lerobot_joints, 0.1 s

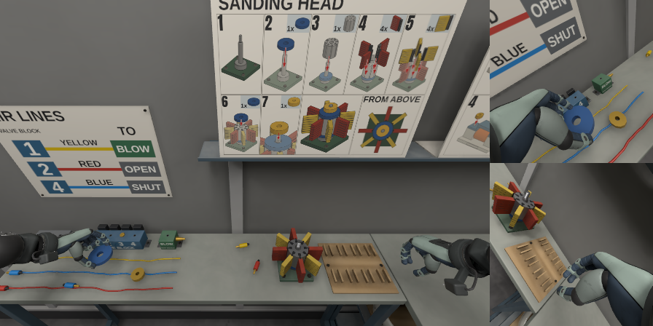R joints 170 33 -35 123 -11 -6 -54, 416 -399 160, 0 0 -100, 98 17 0, 15, tips 13 25 105, 19 53 105, 6 53 105, -8 34 56. L joints 146 81 22 96 35 -20 -67, 482 401 107, -3 -40 -92, -100 10 -1, 34, tips 13 -7 105, 12 -70 105, 5 -37 53, -8 -35 48. Torso joints 682. Base. Head 0 35. Camera 141 1 652, 82 0 -57, 0 -100 0
{"right_j1.pos": 169.5, "right_j2.pos": 33.3, "right_j3.pos": -34.8, "right_j4.pos": 123.1, "right_j5.pos": -10.6, "right_j6.pos": -6.2, "right_j7.pos": -53.7, "right_grip.pos": 19, "right_thumb_x.pos": 12.7, "right_thumb_y.pos": 25.2, "right_thumb_z.pos": 104.6, "right_index_x.pos": 19.4, "right_index_y.pos": 53.2, "right_index_z.pos": 105.2, "right_middle_x.pos": 5.6, "right_middle_y.pos": 53.1, "right_middle_z.pos": 104.9, "right_ring_x.pos": -8.1, "right_ring_y.pos": 33.8, "right_ring_z.pos": 55.5, "left_j1.pos": 146.0, "left_j2.pos": 81.5, "left_j3.pos": 21.9, "left_j4.pos": 96.1, "left_j5.pos": 34.5, "left_j6.pos": -19.7, "left_j7.pos": -67.2, "left_grip.pos": 42, "left_thumb_x.pos": 13.3, "left_thumb_y.pos": -7.1, "left_thumb_z.pos": 104.7, "left_index_x.pos": 12.4, "left_index_y.pos": -69.7, "left_index_z.pos": 105.3, "left_middle_x.pos": 5.1, "left_middle_y.pos": -37.4, "left_middle_z.pos": 52.8, "left_ring_x.pos": -8.2, "left_ring_y.pos": -35.0, "left_ring_z.pos": 47.8, "t1.pos": 681.7, "forward.pos": 0.0, "left.pos": 0.0, "turn_left.pos": 0.0, "pan.pos": -0.1, "tilt.pos": 34.9}

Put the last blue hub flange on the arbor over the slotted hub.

{"right_j1.pos": 169.5, "right_j2.pos": 33.4, "right_j3.pos": -34.8, "right_j4.pos": 123.1, "right_j5.pos": -10.6, "right_j6.pos": -6.2, "right_j7.pos": -53.7, "right_grip.pos": 19, "right_thumb_x.pos": 12.8, "right_thumb_y.pos": 25.0, "right_thumb_z.pos": 104.7, "right_index_x.pos": 19.3, "right_index_y.pos": 53.5, "right_index_z.pos": 105.2, "right_middle_x.pos": 5.6, "right_middle_y.pos": 53.2, "right_middle_z.pos": 104.9, "right_ring_x.pos": -8.2, "right_ring_y.pos": 33.8, "right_ring_z.pos": 55.6, "left_j1.pos": 143.2, "left_j2.pos": 77.8, "left_j3.pos": 23.7, "left_j4.pos": 104.4, "left_j5.pos": 30.3, "left_j6.pos": -14.3, "left_j7.pos": -60.0, "left_grip.pos": 23, "left_thumb_x.pos": 15.0, "left_thumb_y.pos": -30.2, "left_thumb_z.pos": 101.7, "left_index_x.pos": 14.2, "left_index_y.pos": -49.1, "left_index_z.pos": 102.3, "left_middle_x.pos": 5.1, "left_middle_y.pos": -36.9, "left_middle_z.pos": 53.5, "left_ring_x.pos": -8.1, "left_ring_y.pos": -35.0, "left_ring_z.pos": 47.7, "t1.pos": 681.8, "forward.pos": -0.2, "left.pos": 0.0, "turn_left.pos": 0.0, "pan.pos": -0.2, "tilt.pos": 34.9}
